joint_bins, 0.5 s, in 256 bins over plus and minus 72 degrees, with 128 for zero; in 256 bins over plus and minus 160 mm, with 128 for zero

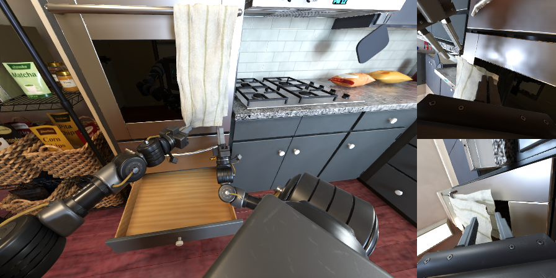R joints -1 32 -19 109 66 19 -80, 474 -489 846, 54 -39 75, 61 -44 -66, 39. L joints 74 -15 -82 67 -6 -10 -108, 556 -365 882, 29 -95 -7, 96 30 -1, 2. Torso joints 497. Camera 113 -61 1209, 58 -56 -59, -70 -72 0

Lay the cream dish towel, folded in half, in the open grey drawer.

136 123 131 107 130 146 143 107 128 128 128 128 128 128 128 0 128
